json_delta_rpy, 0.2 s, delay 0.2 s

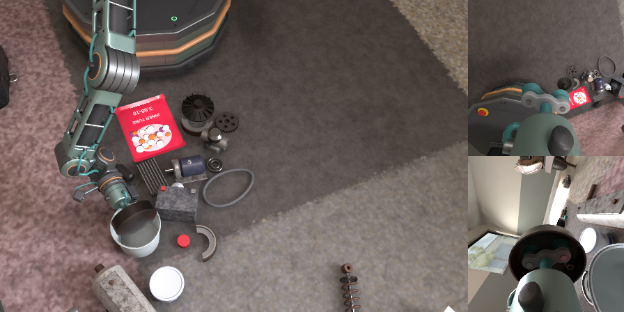R 349 -782 222, 81 -59 -2, -30 -39 -87, 0. L 452 -79 424, 0 0 -100, 0 -100 0, 40. Camera 656 -1117 1329, -12 48 -87, 93 36 7

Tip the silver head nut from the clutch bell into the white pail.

{"right": {"position": {"x": -7.7, "y": 5.1, "z": -0.8}, "rotation": {"roll": -4.4, "pitch": -6.2, "yaw": 0.0}}}
